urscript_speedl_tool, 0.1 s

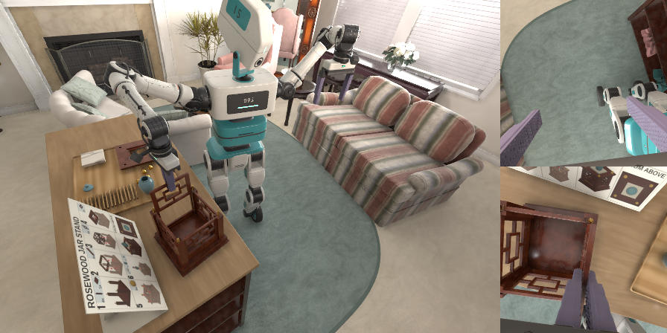R -257 651 590, 0 100 1, -70 0 72, 7. L 378 450 968, 0 100 0, -93 0 -37, 128. Base. Camera 1716, 4 67 74, 100 -6 0

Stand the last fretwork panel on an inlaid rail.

speedl(in_tool([0.001, -0.003, 0.166, 0.00, 0.00, 0.00]), a=5) # right
rq_move(255) # right
speedl(in_tool([0.000, 0.000, 0.000, 0.00, 0.00, 0.00]), a=5) # left
rq_move(0) # left
set_base([0.000, 0.000, 0.00])
